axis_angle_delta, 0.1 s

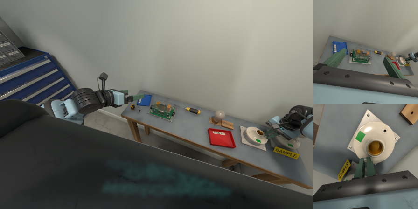R 519 -519 64, -1 0 -100, 76 65 -1, 8. L 418 246 281, 80 -39 -44, -30 -91 27, 110. Base. Camera 83 23 640, 63 19 -75, 29 -96 0

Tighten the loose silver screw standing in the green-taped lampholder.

right position: -0.2 -0.1 0.0; rotation: -0.02 -0.01 -1.00 23.5; gripper: 0.0
left position: 0.0 0.0 0.0
base: 0.0 0.0 0.0
